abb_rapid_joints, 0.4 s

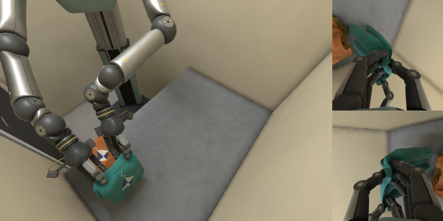R joints 58 7 -58 42 -27 -9 -136, 835 30 236, 65 53 -55, -38 -40 -84, 5, tips 0 -10 144, 23 12 145, 0 13 148, -23 2 145. L joints 60 16 -72 71 -38 -69 -37, 764 104 239, 71 25 -66, 42 61 67, 5, tips 0 7 144, 23 -8 144, 0 -15 147, -23 -3 146. Torso joints 908. Base. Camera 975 227 785, -57 7 -82, 15 99 -2
T_ROB_R: MoveAbsJ [58.5,7.3,-57.9,41.9,-26.5,-9.2,-136.4], vmax, fine, tool0;
T_ROB_R: g_MoveTo 5.3;
T_ROB_R: Set_thumb [0.0,-9.8,143.9];
T_ROB_R: Set_index [23.0,12.4,144.8];
T_ROB_R: Set_middle [0.0,13.1,147.6];
T_ROB_R: Set_ring [-23.0,2.4,145.4];
T_ROB_L: MoveAbsJ [60.4,16.5,-71.7,70.7,-37.9,-68.8,-37.1], vmax, fine, tool0;
T_ROB_L: g_MoveTo 4.8;
T_ROB_L: Set_thumb [0.0,7.4,143.8];
T_ROB_L: Set_index [23.0,-7.7,144.2];
T_ROB_L: Set_middle [0.0,-15.0,146.7];
T_ROB_L: Set_ring [-23.0,-3.1,146.2];
Set_torso [907.5];
Set_base [0.0,0.0,0.0];

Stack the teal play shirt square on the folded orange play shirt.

T_ROB_R: MoveAbsJ [55.3,12.0,-57.8,50.5,-26.4,-12.6,-135.1], vmax, fine, tool0;
T_ROB_R: g_MoveTo 0.0;
T_ROB_R: Set_thumb [0.0,2.8,137.4];
T_ROB_R: Set_index [23.0,10.7,144.0];
T_ROB_R: Set_middle [0.0,2.4,143.3];
T_ROB_R: Set_ring [-23.0,-2.2,143.6];
T_ROB_L: MoveAbsJ [59.0,15.6,-72.1,72.6,-37.8,-71.4,-35.9], vmax, fine, tool0;
T_ROB_L: g_MoveTo 0.1;
T_ROB_L: Set_thumb [0.0,-4.1,137.8];
T_ROB_L: Set_index [23.0,-6.8,143.4];
T_ROB_L: Set_middle [0.0,-5.8,143.7];
T_ROB_L: Set_ring [-23.0,2.9,143.2];
Set_base [-0.1,0.0,0.0];
